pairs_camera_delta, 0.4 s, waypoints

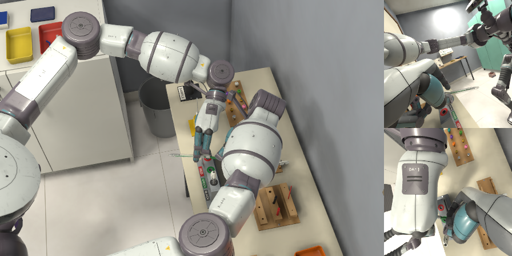R 79 97 1568, -63 76 16, 25 0 97, 0, tips 24 47 133, 27 68 136, 9 56 80. L 17 78 1572, -21 90 38, 2 -38 92, 6, tips 22 -40 153, 24 -77 155, 9 -55 93. Base. Camera 2241, -3 -59 -81

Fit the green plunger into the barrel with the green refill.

R: position x=+0 y=+0 z=+0 thumb thumb_x=+1 thumb_y=+6 thumb_z=-2 index index_x=+1 index_y=-6 index_z=-4 middle middle_x=+0 middle_y=+0 middle_z=+0 | L: position x=+0 y=+4 z=+2 grip=+1 thumb thumb_x=+0 thumb_y=+0 thumb_z=+0 index index_x=+0 index_y=+0 index_z=+0 middle middle_x=+0 middle_y=+0 middle_z=+0 | base forward=+0 left=+0 turn_left=+0.0
